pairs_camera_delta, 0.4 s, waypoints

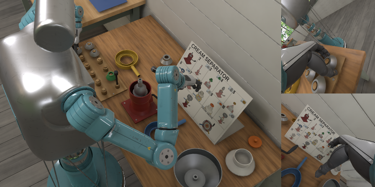R 180 0 1308, 1 61 80, 86 -41 30, 96, tips 15 -12 123, 21 106 124, 4 106 125. L -376 -253 1846, 1 62 78, 1 -78 62, 57, tips 15 -10 125, 21 -82 125, 4 -82 125. Base. Camera 1333, -1 -61 -80

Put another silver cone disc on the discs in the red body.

L: position x=+0 y=-1 z=-1 rotation rx=+0.0 ry=-0.2 rz=-0.2 grip=-18 thumb thumb_x=+0 thumb_y=-5 thumb_z=+0 index index_x=+0 index_y=+4 index_z=+0 middle middle_x=+0 middle_y=+3 middle_z=+0
